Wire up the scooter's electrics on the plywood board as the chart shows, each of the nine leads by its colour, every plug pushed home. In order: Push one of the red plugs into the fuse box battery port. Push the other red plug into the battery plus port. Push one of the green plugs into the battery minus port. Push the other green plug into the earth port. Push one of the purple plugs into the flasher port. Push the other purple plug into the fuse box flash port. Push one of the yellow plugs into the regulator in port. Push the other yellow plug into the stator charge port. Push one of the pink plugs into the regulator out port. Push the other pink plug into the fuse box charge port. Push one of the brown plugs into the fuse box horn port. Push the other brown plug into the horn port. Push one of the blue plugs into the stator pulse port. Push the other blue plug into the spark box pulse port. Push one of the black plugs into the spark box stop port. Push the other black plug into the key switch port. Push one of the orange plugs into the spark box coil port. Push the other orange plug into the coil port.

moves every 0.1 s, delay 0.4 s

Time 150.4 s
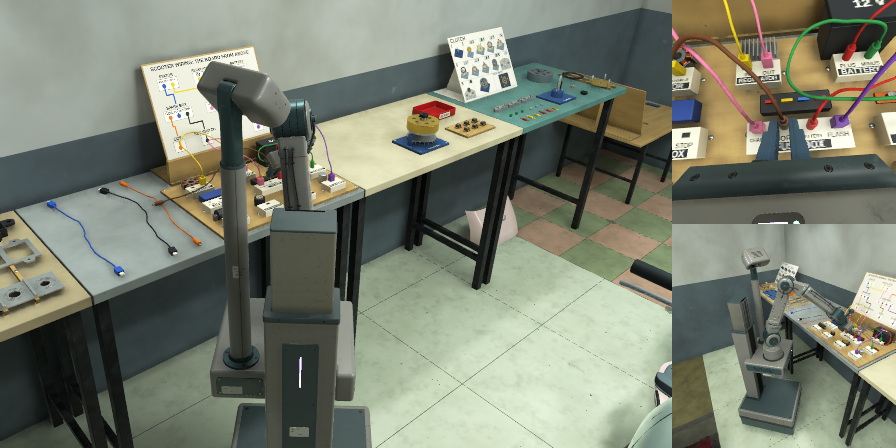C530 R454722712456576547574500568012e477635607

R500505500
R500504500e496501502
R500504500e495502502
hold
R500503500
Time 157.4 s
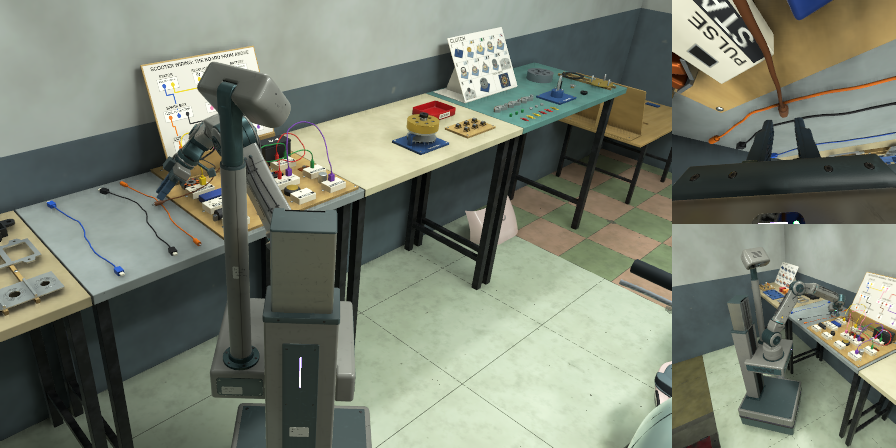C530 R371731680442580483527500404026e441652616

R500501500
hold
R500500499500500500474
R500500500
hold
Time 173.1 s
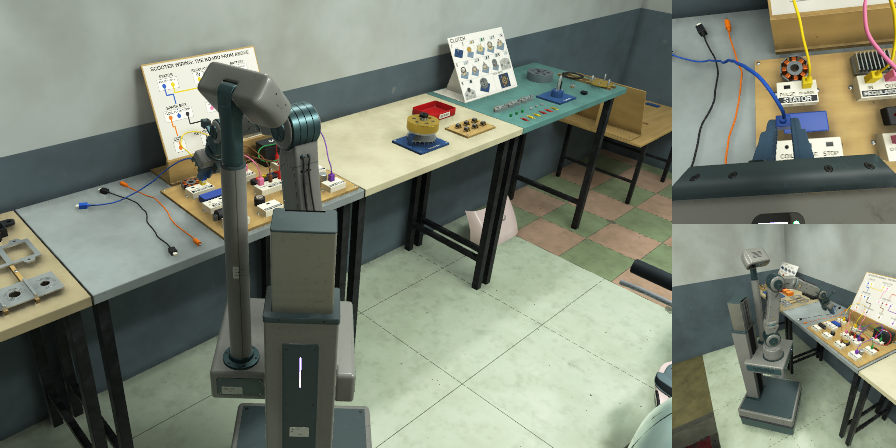C530 R407714683458579545574500568017e479632594

R489503511
R495501505
hold
hold
hold
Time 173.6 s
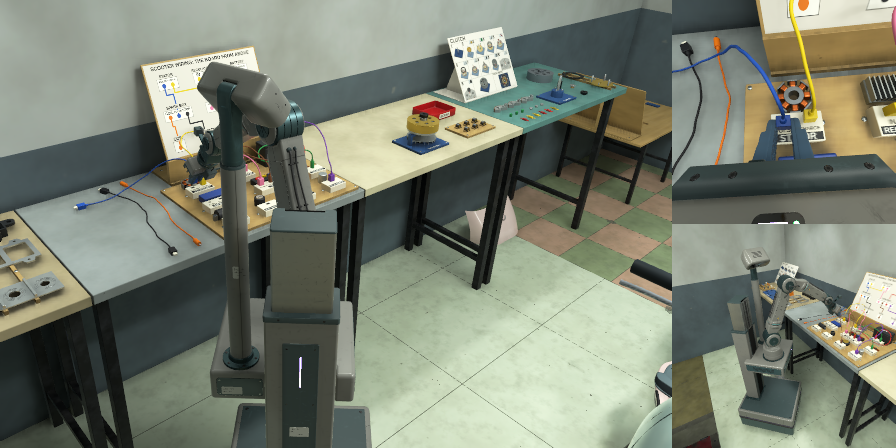C530 R396722695457577548574500567017e470636607

R500502500500499500500
R500504500
R500505501
R500505500
R500505500
R500505499
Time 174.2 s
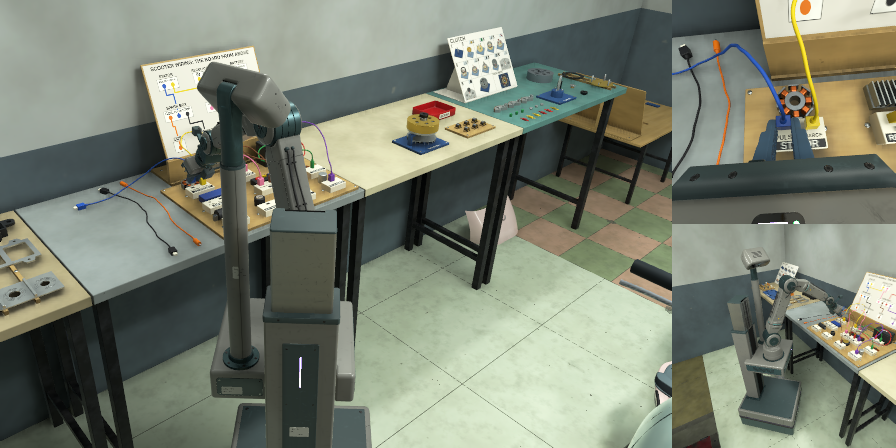C530 R395723696457577548574500568017e469637608

R500504500
R500504499
R500504500499500500500
hold
hold
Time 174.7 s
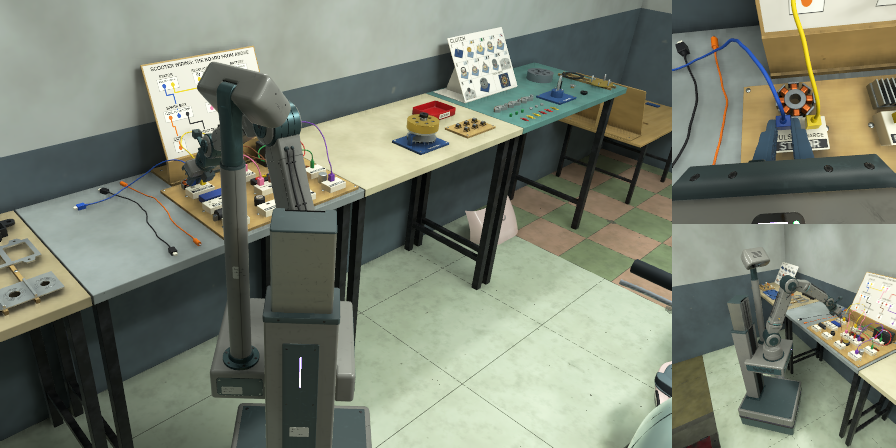C530 R395725696456576548574500568017e469637608

R500506499
R500509499
R500510499
R500511500
R500512500
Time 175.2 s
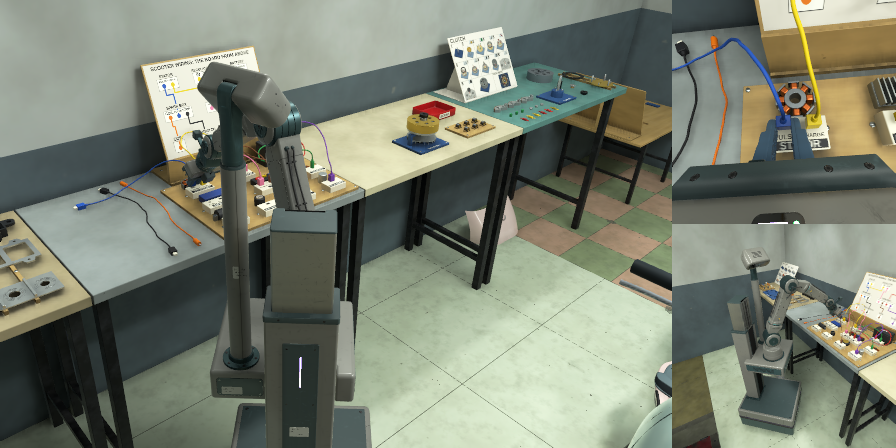C530 R395725696456576548574500567017e469637609

hold
R500505499
R500502499
R500499499
R500498499
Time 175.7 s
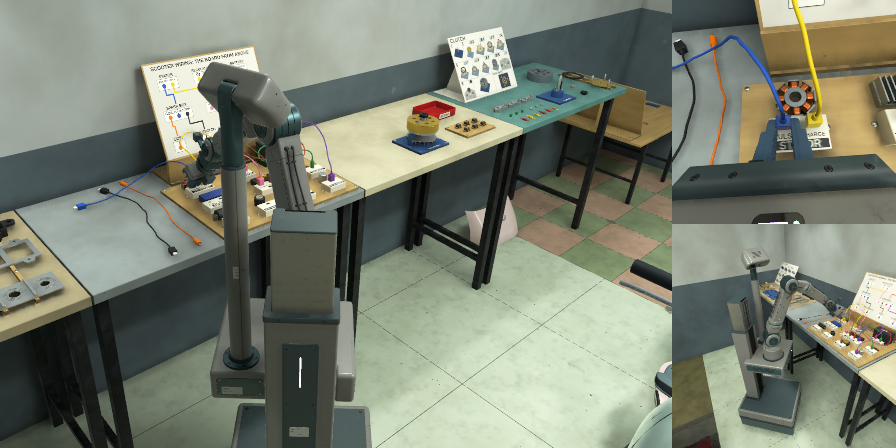C530 R395727696456575548574500568017e469638610

R500497499
hold
hold
R500499500
hold
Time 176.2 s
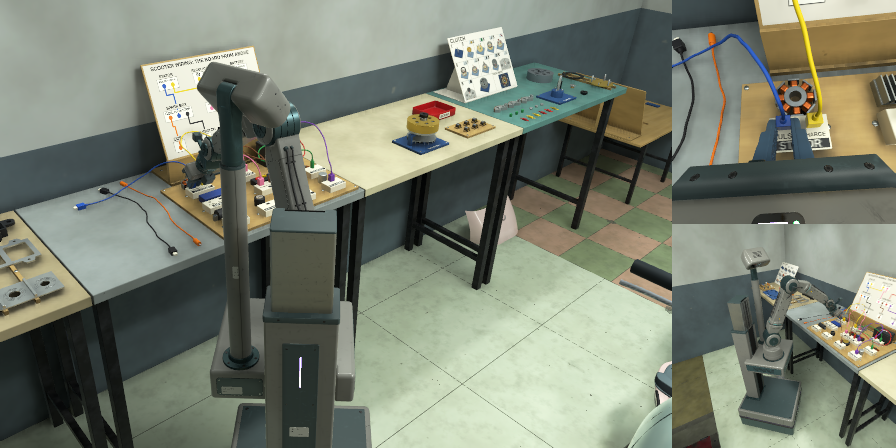C530 R395727696456577547574500567017e469638609

hold
hold
R500500500
hold
hold
hold
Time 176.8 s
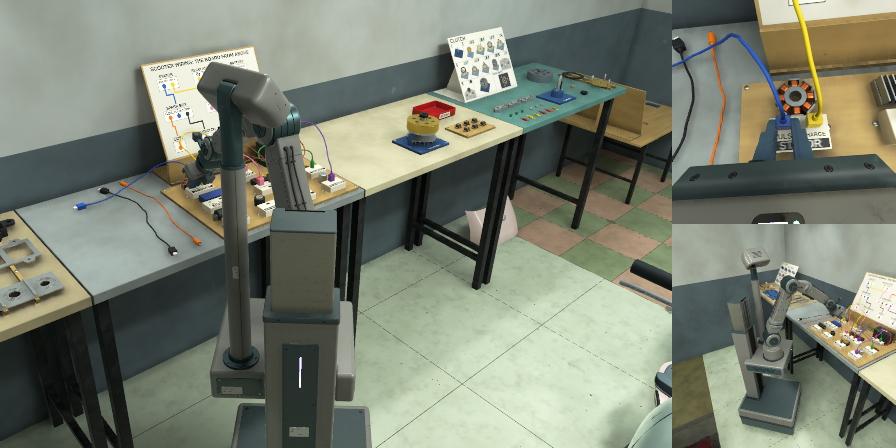C530 R395727696456577547574500568017e469638610

R500500500500500500510
R500500500500500500509
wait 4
R504492495
R508481490
R513463485497502501500
R513452485493506503510
R507448488490510505500
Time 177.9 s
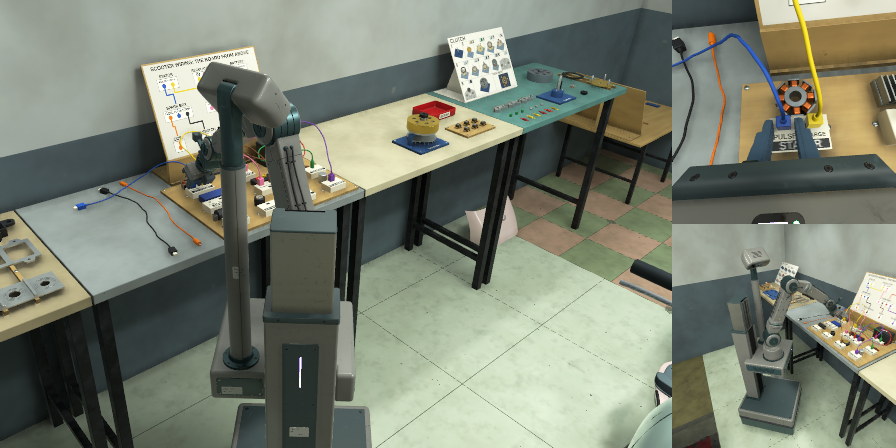C530 R395727696456577547574500568026e469637609

R495453491489512508500
R474466490487515513500
R456479484486517519500
R443494479482517525500
R439502478478517529500
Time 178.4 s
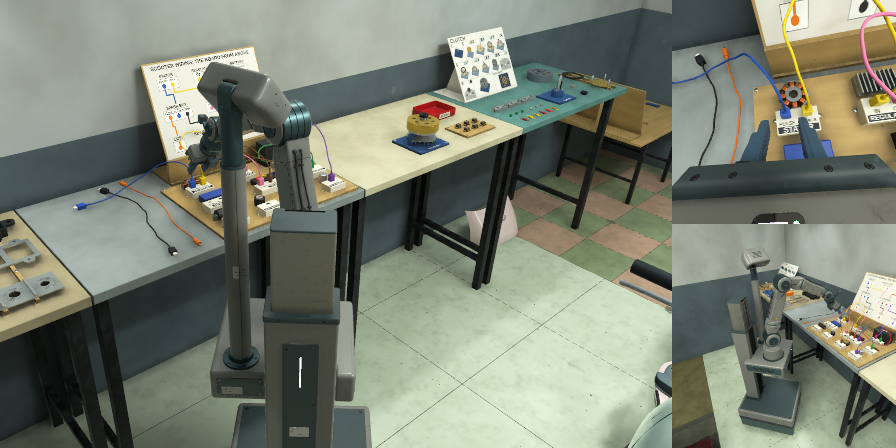C530 R399707690457579544580510560036e476633598

R441506479473515528500
R443508480468513524500
R446510481463510519500
R447510482461509515500
R449510483460509509500
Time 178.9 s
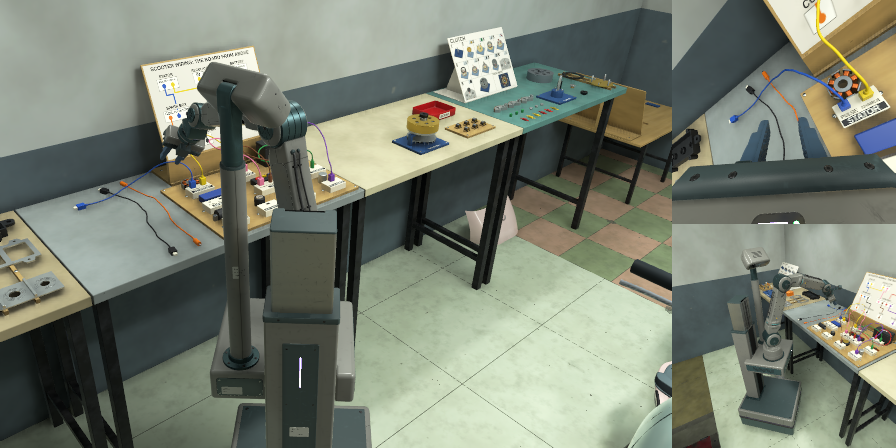C530 R375700680440573533580555524036e470635602

R452510484459509502500
R453513487458510496500
R454516491459512493500
R452521496461514491500
R451526502463515490500
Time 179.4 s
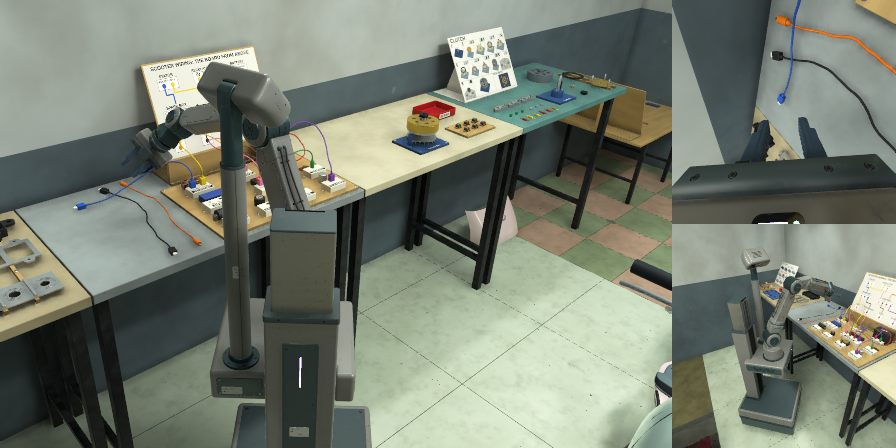C530 R349704670427568499564569466036e456645617

R458530510469513492500
R468530515477511495500
R482522516487509498500
R489514511493506500500
R495505505
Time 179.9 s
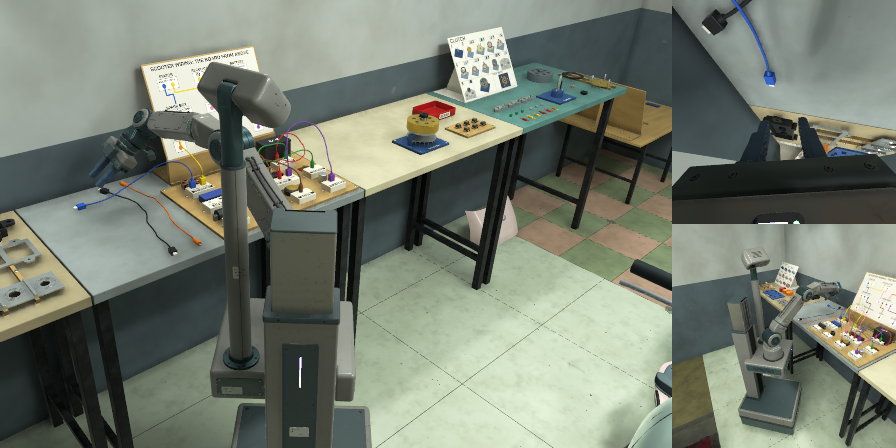C530 R325715667435568467558517420036e431673633

hold
hold
hold
R501500501500500500500
hold
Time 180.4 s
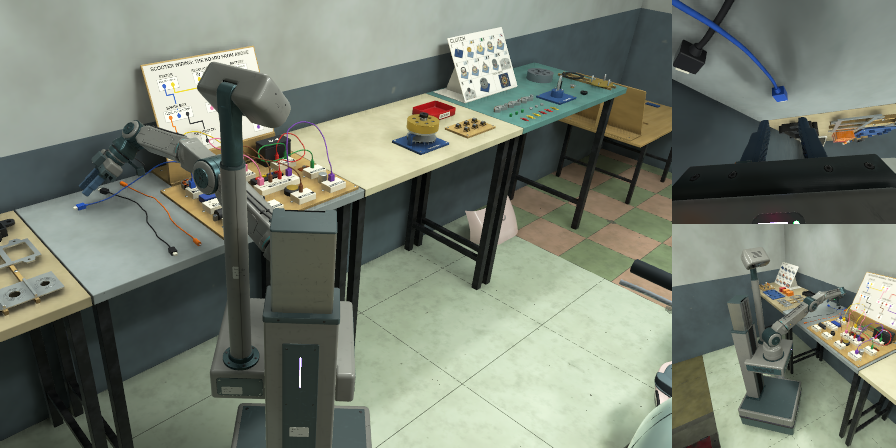C530 R318723672433564462549500413036e425688638

hold
R498505499
R496512498
R494519497499500500500
R495520497
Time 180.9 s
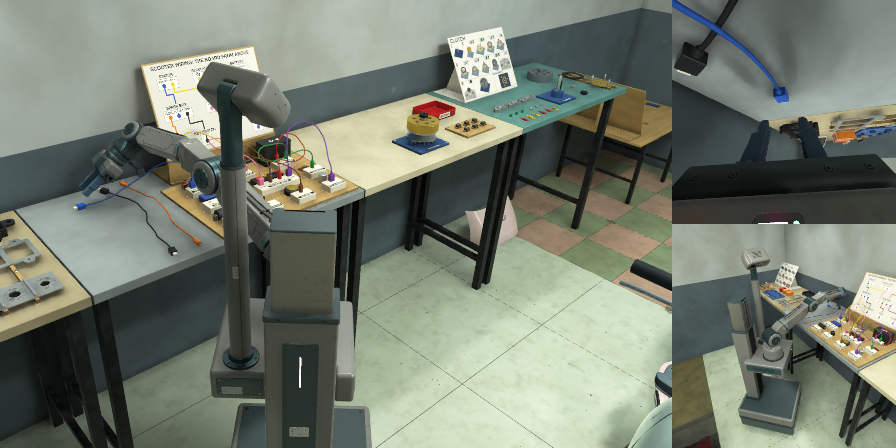C530 R318723672433564462549500413036e425688638

R495518498
R496514498500500501500
R497510498
R499506499
hold
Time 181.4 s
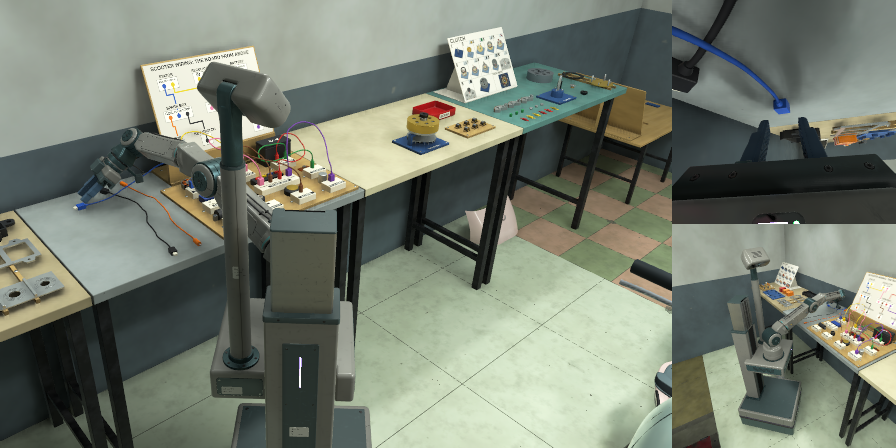C530 R316731671433564462549500413036e423691638

hold
R500500500500500500464
hold
hold
hold
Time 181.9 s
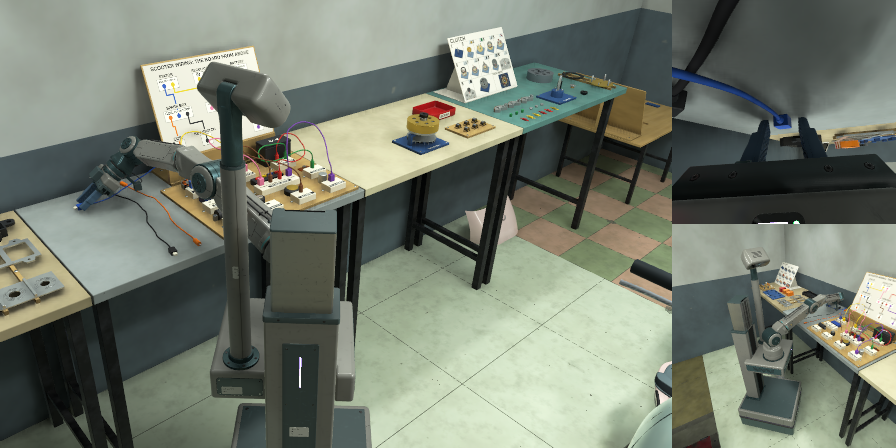C530 R315734670433563462549500413036e423691638

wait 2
R504493500502499500500
R508483500505497501500
R516465499511494503500
R523453498517492506500
R532444497525490509500
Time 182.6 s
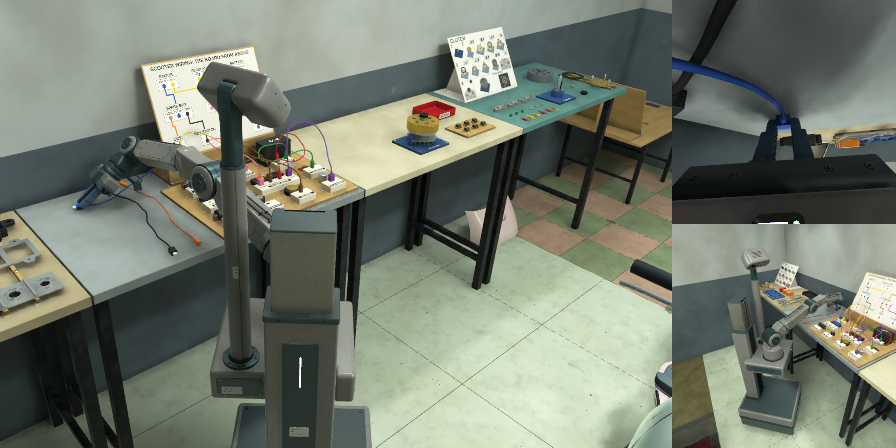C530 R315734670433564462550500413017e423691638

R539444497531489512500
R544450496535489512500
R549459495537489510500
R556469494538490504500
R563476494538491499500
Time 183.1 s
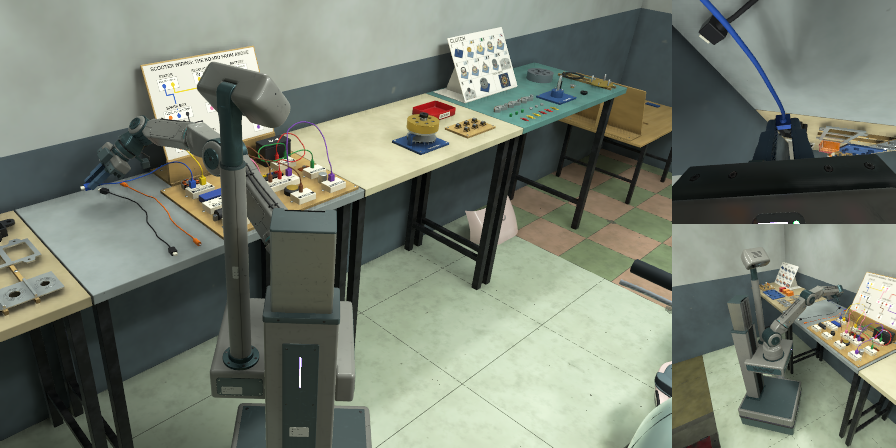C530 R327711670428565474559536427017e438664631

R568484493538492493500
R570492493537492489500
R569498493531491483500
R566500494524490477500
R564501494515487470500
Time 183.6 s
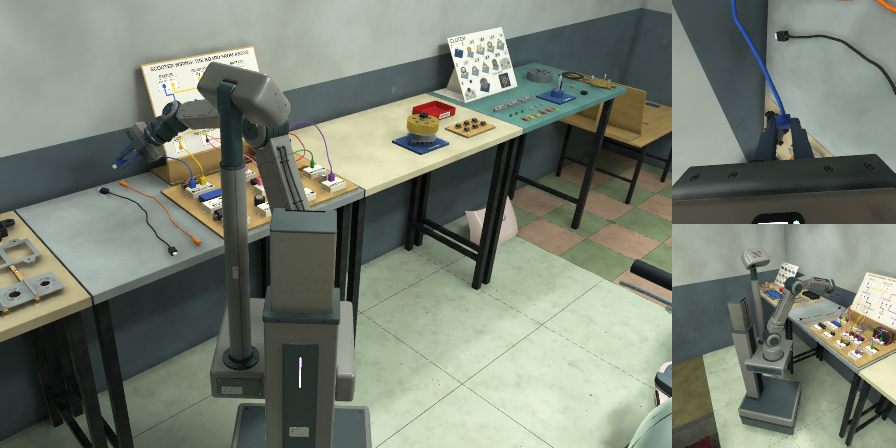C530 R356696668425566505563574477017e466638609

R565501494508485465500
R569502495503483464500
R571502495501481468500
R572504495503480478500
R570507496507480488500
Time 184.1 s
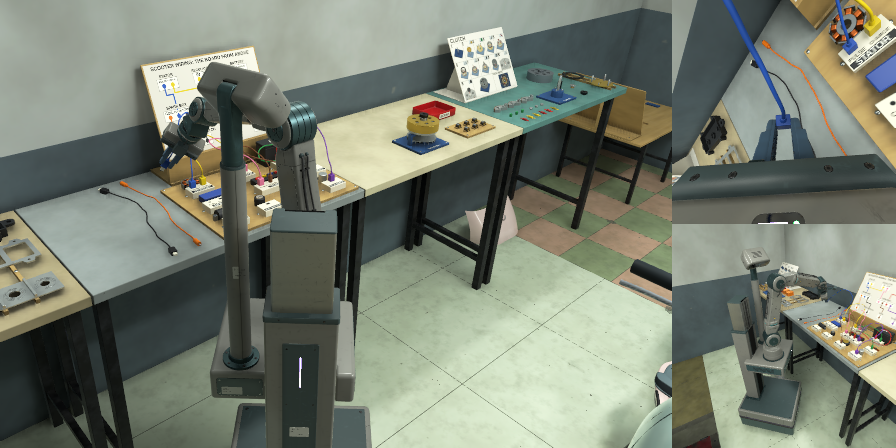C530 R390695665451585521587545520017e479631590

R561515497514482497500
R548523500520485504500
R527535505524488507500e523502468
R509543510525490508500
R490545519519493506500
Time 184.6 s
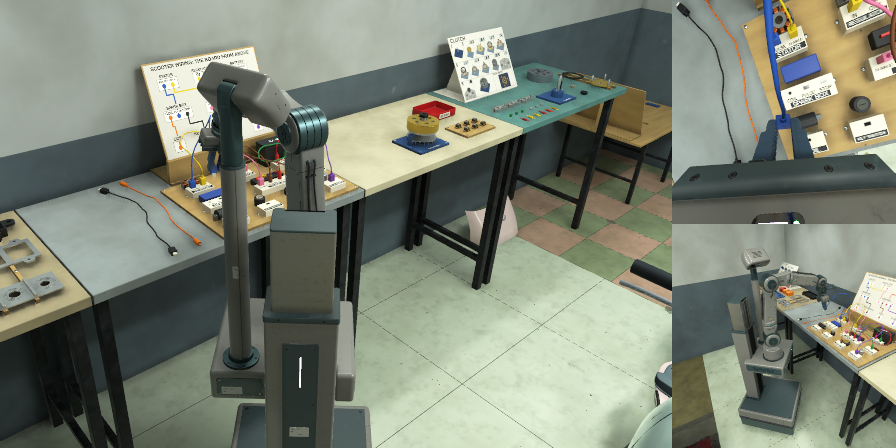C530 R424699664473594522584512552017e488630578

R481539527512497503500
R476526530
R477514526502499500500
R482505519
R488503512
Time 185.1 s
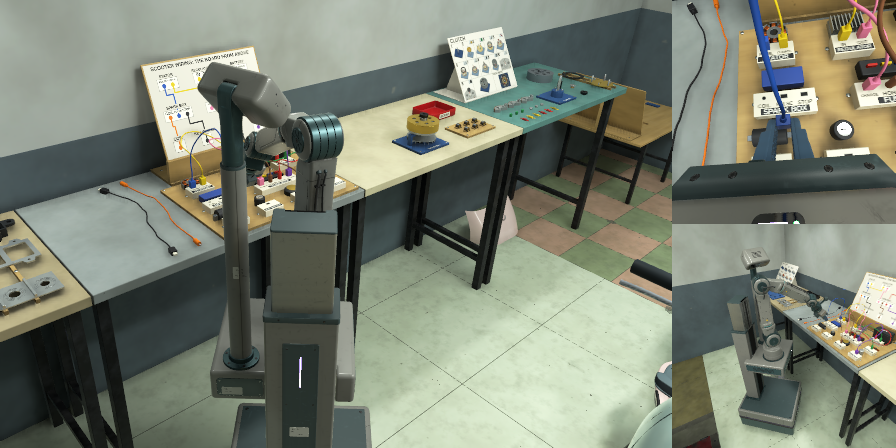C530 R427718671457578546574501567017e491630577

R494501506
hold
hold
hold
hold
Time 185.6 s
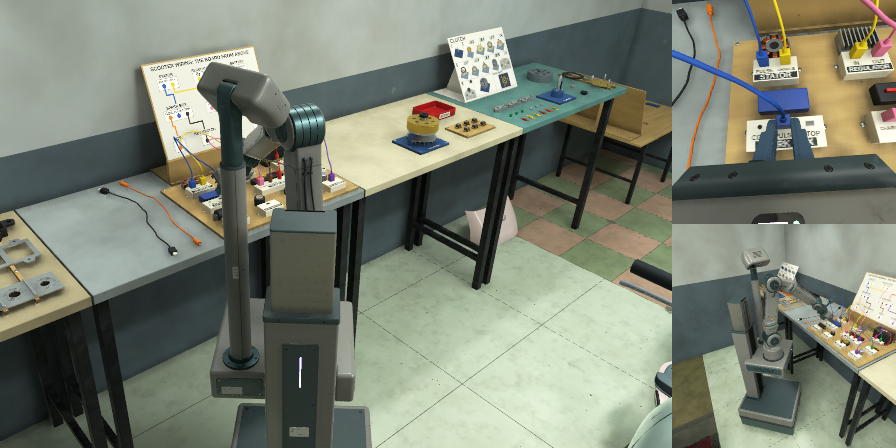C530 R420722680457577547574500568017e484631587

hold
hold
hold
hold
hold
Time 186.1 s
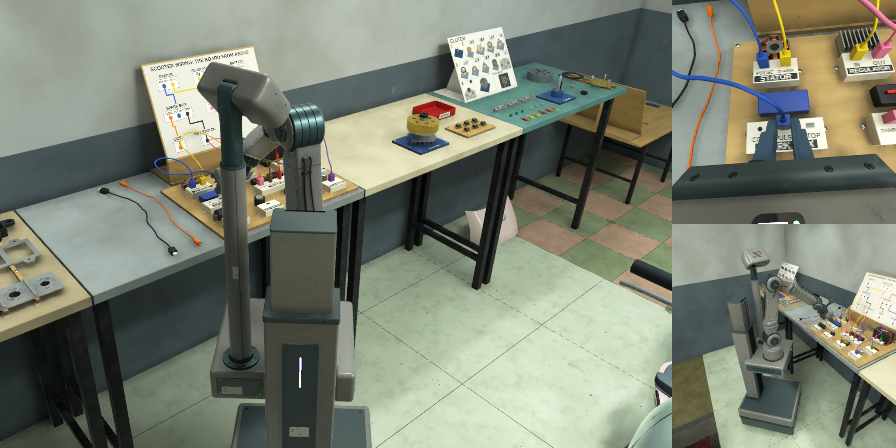C530 R419722680457577547574500568017e484631588

R500501500
R501503499500501499500
R501504499
R500505500
R500505500
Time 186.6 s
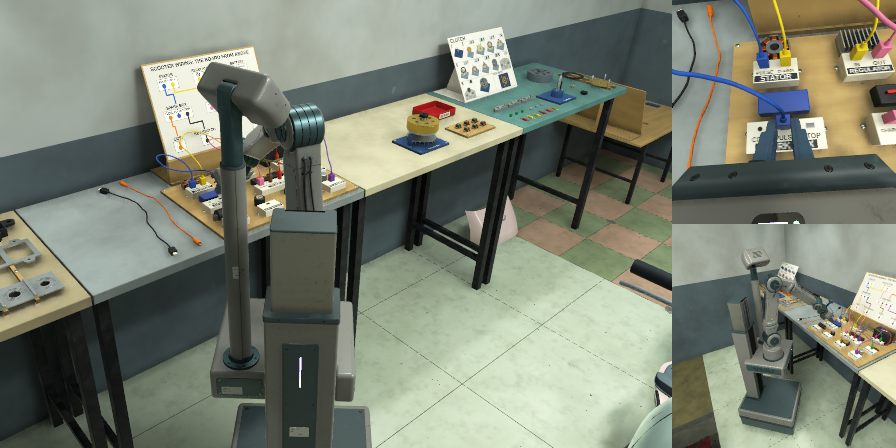C530 R419722680457577547574500568017e483631588

R500505500
R501504500
R501505500
hold
hold
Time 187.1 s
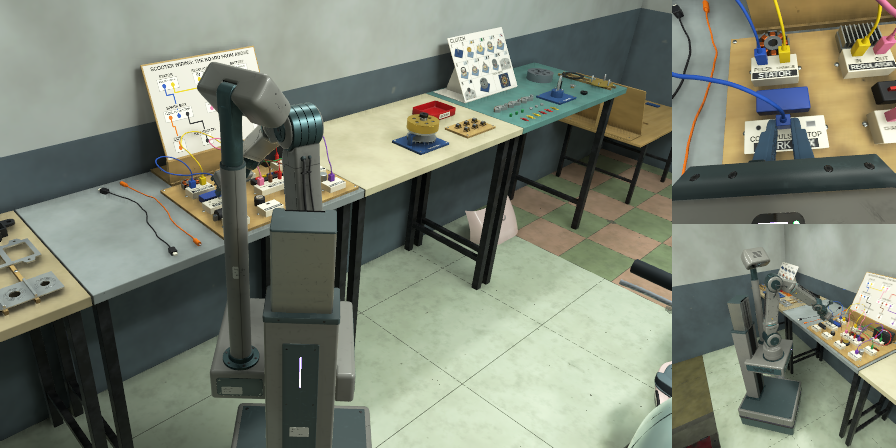C530 R419724680458577548574499567017e483631588

hold
R500505499
R500508499
R500510499
R500511500
R500512500
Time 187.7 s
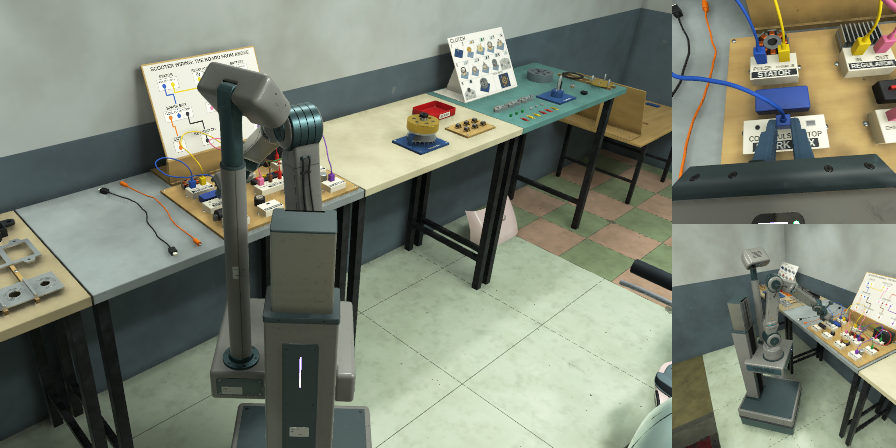C530 R420725680457577548574499567017e482631589

R500508500
R500505500
R500502500
R500500500
R500498500
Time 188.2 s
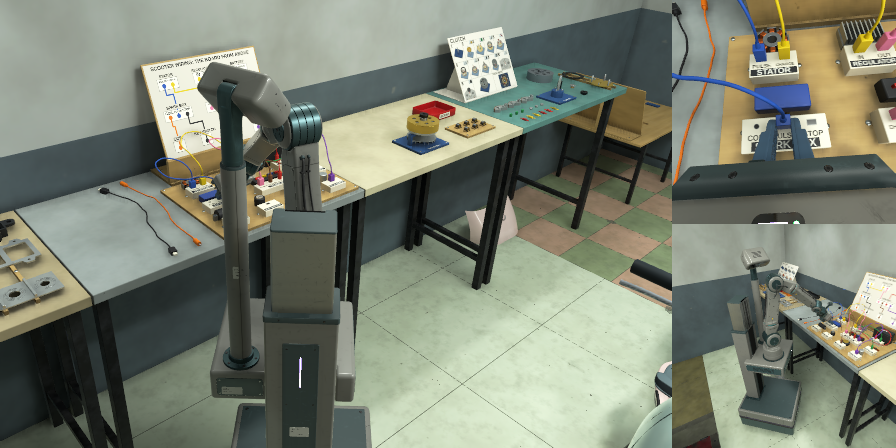C530 R420727680457576549574499567017e482631590

hold
hold
hold
hold
R500500500
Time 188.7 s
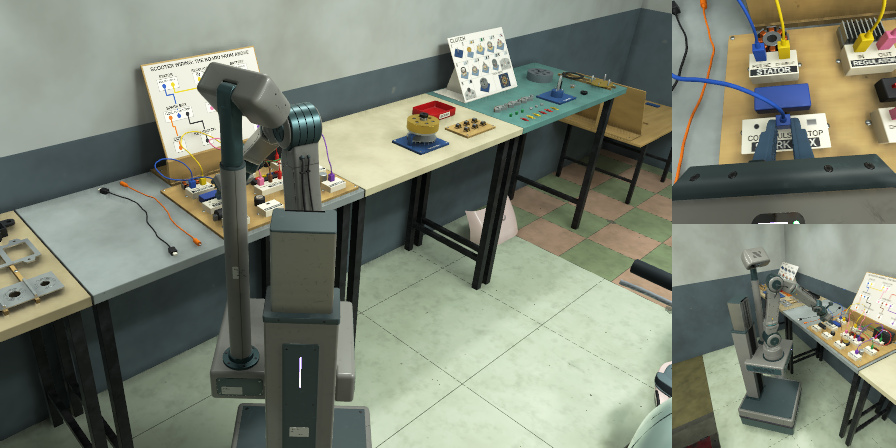C530 R420727680458577548574499567017e482631590

hold
hold
hold
hold
R500500500500500500510
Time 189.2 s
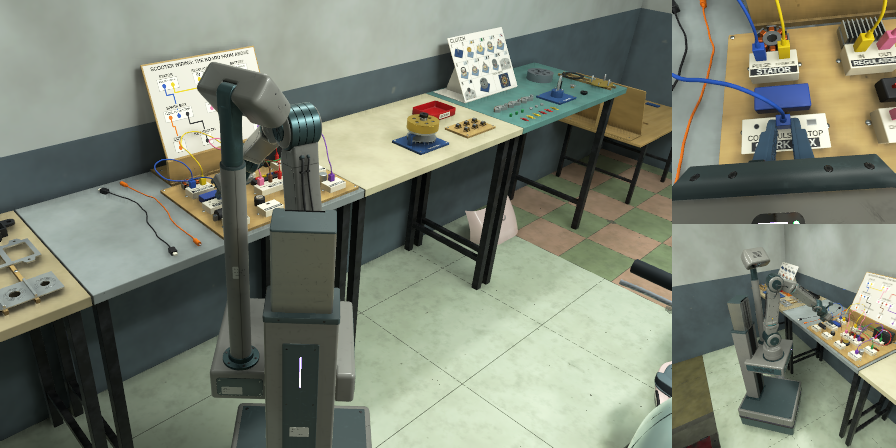C530 R420727680458577548574499567017e482631590

R500500500500500500509
hold
hold
hold
hold
R504492495
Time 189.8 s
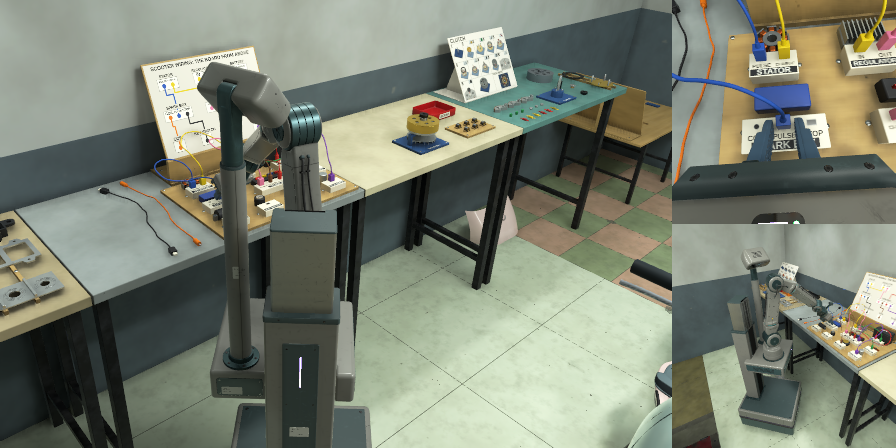C530 R420727680458577548574499567026e482631590

R508482490
R512470484497500498500
R512465483492500495504
R504469480487501490500
R492477475482501486500
R479487462475502480500
R470493449470502477500
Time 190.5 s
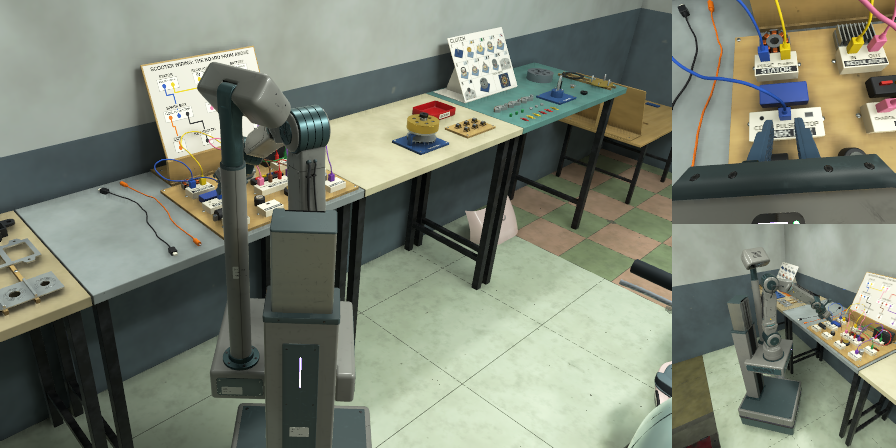C530 R424716674460580544574500567028e488630581

R465497439471502479500
R463499435474502484500
R463501433473502487500
R463504435469501485500
R466511442465500480500
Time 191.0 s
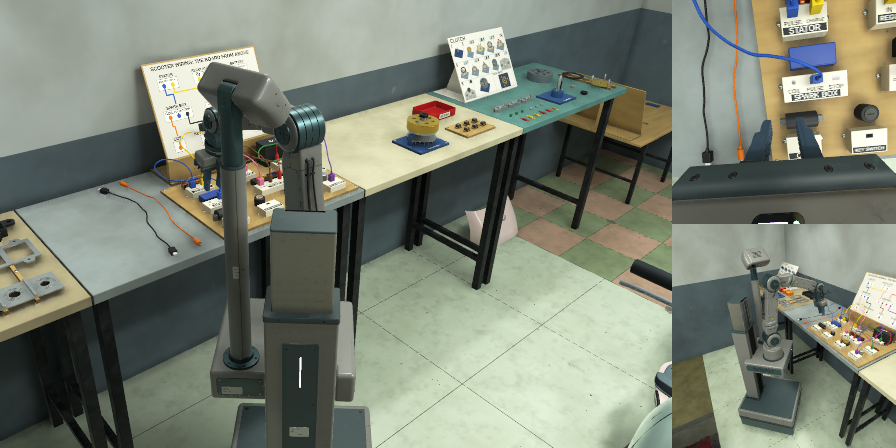C530 R414709653491599508576502564030e480631588

R471516450465500475500
R479525463469500474500
R486531475475500476500
R493529487482500482500
R497521495489500489500
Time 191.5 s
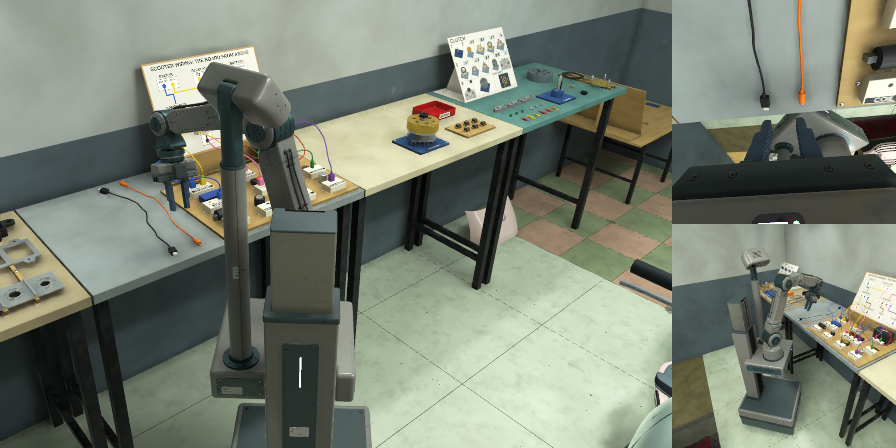C530 R399712623523588459580507560030e459639604

R500510499495500495500
hold
hold
hold
R502506498500501500500
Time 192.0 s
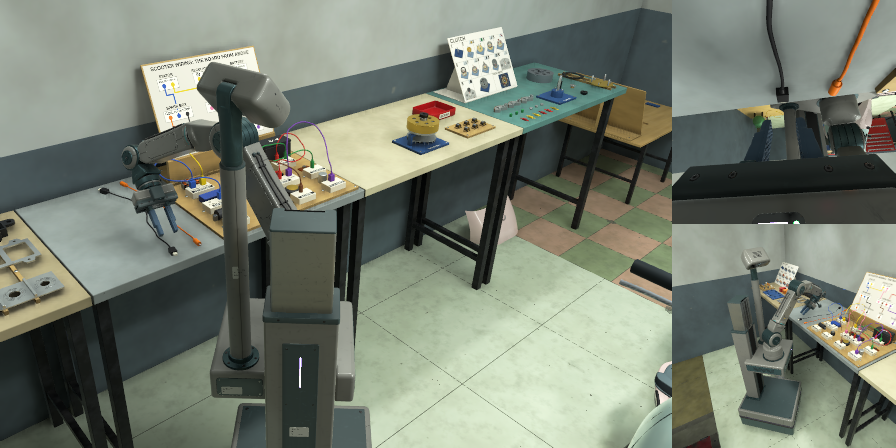C530 R395724616545564438581500559030e441652616

R503512497
R504517496499501499500
R503519495499501499500
R503518495
R503514496
R502509497
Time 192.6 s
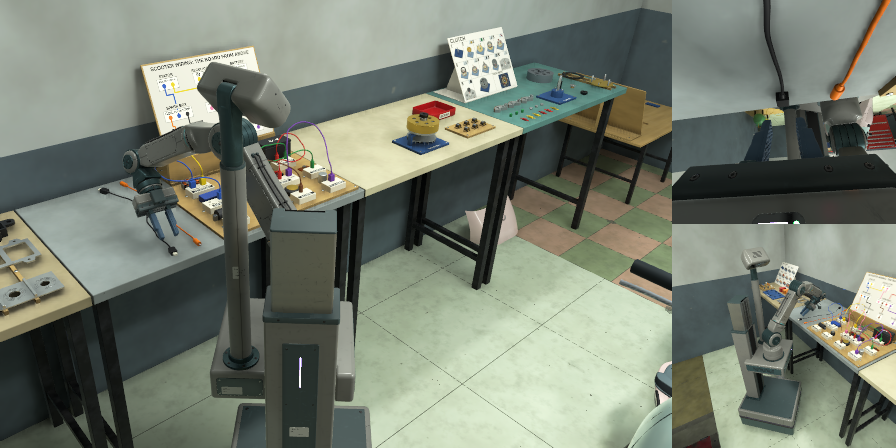C530 R396727616545564438581500558030e441653617

R501506498
R501503499
hold
hold
R500500500500500500470
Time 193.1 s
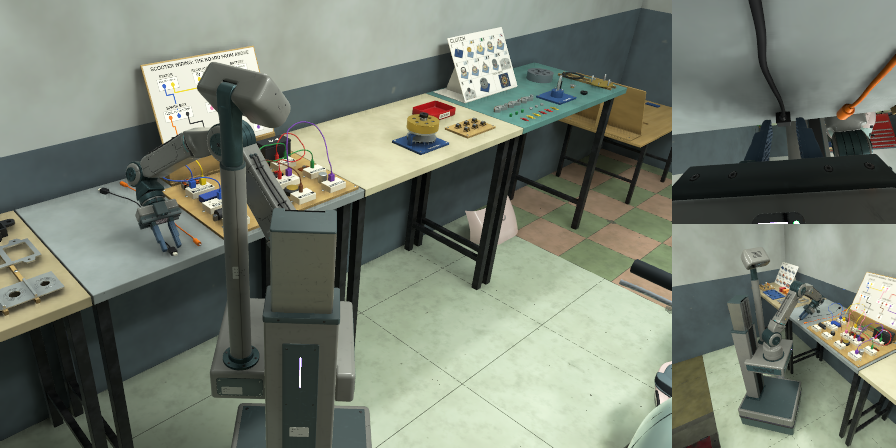C530 R397734614545563437582499558030e440654617

hold
hold
hold
hold
hold
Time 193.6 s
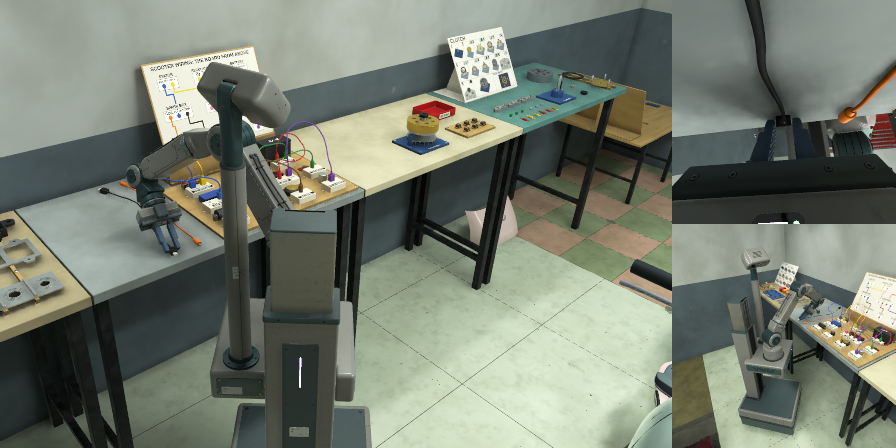C530 R397735613545563437582499558017e440654618

R498493503503500503500
R496484507506500508500
R494471513513500517500
R493462519519500524500
R496457524524500528500
R502458528526501528500
R514462535529501524500
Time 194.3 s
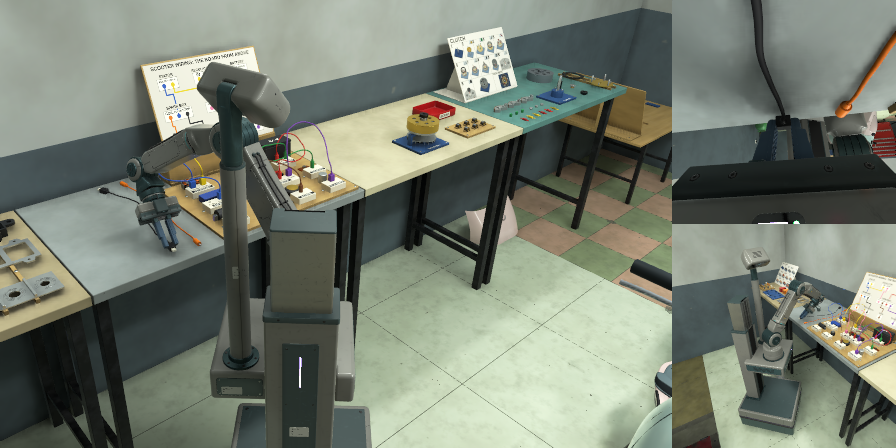C530 R395729616537573442581504558017e445649614

R526467541529501519500
R538476544523501508500
R547486546516500499500
R552494546510499496500
R555498544508498499500
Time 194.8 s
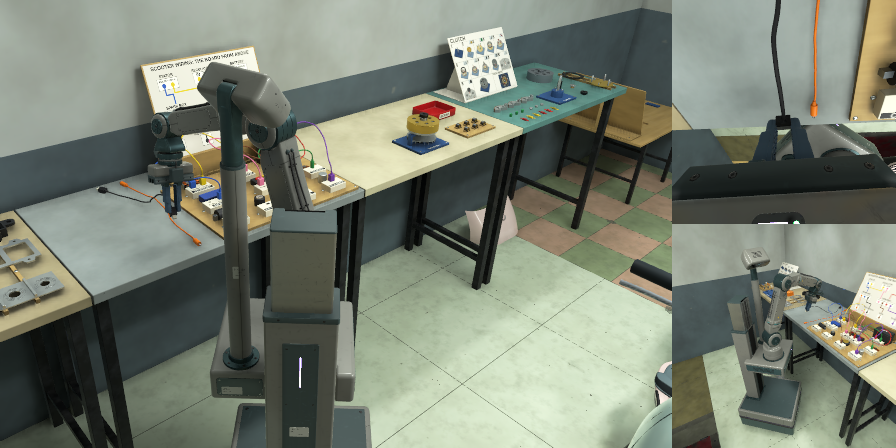C530 R399709632497598482577513562017e472633594

R555501542513498508500
R552504542519498516500
R545507538525499521500
R536512535527499522500
R521520528526499519500
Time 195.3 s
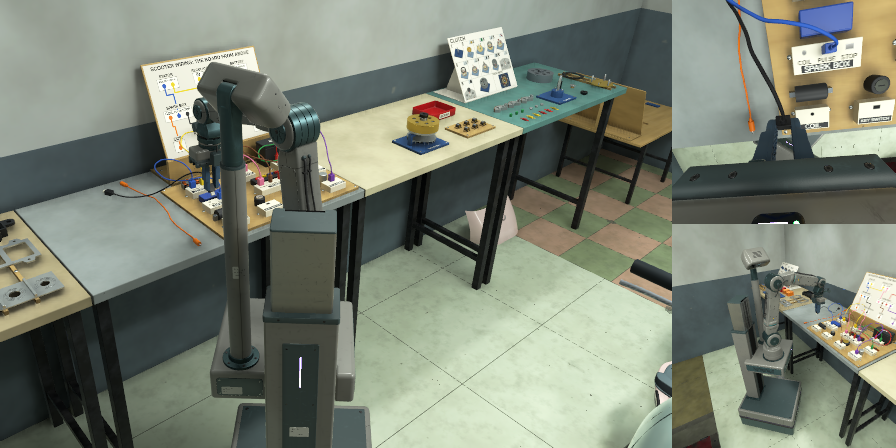C530 R424706655493600504576503565017e483631586

R507526524522500515500
R490529526515501509500
R479528530508501504500
R474520530504500502500
R476511526
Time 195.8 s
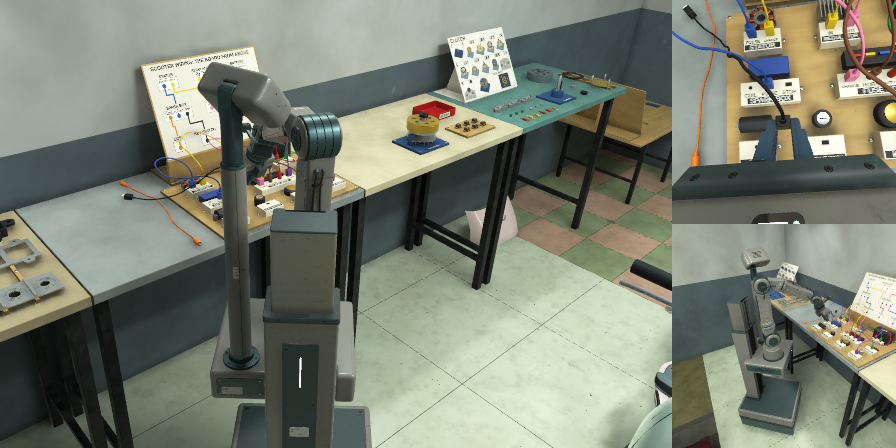C530 R438714672460582541574502568017e494630574

R483504518
R489502511
R494501505500500500500
hold
hold
